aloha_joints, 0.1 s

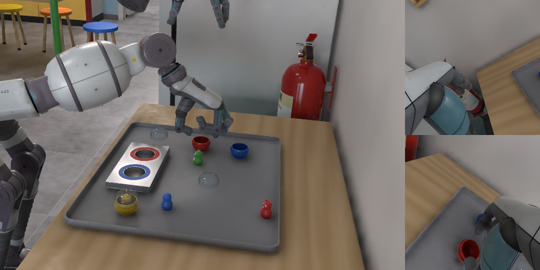R joints 33 31 -18 106 18 -75 28, 697 -276 803, 0 0 -100, 100 -8 0, 30, tips 24 23 135, 24 93 137, 8 54 93. L joints 71 21 -54 116 26 -107 60, 661 -33 1048, 0 0 -100, -100 0 0, 119, tips 21 14 152, 30 -130 154, 6 -130 154. Torso joints 510. Camera 719 -1365 1324, -2 90 -43, 100 4 5
[1.243, 0.367, -0.938, 2.026, 0.453, -1.861, 1.056, 1.00, 0.021, 0.014, 0.152, 0.030, -0.130, 0.154, 0.006, -0.130, 0.154, 0.569, 0.534, -0.309, 1.843, 0.306, -1.302, 0.496, 0.25, 0.024, 0.023, 0.135, 0.024, 0.093, 0.137, 0.008, 0.054, 0.093, 0.510]

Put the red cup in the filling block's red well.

[1.243, 0.367, -0.938, 2.025, 0.453, -1.861, 1.056, 1.00, 0.021, 0.014, 0.152, 0.030, -0.130, 0.154, 0.006, -0.130, 0.154, 0.557, 0.534, -0.309, 1.838, 0.301, -1.287, 0.497, 0.25, 0.024, 0.023, 0.135, 0.024, 0.093, 0.137, 0.008, 0.054, 0.092, 0.510]
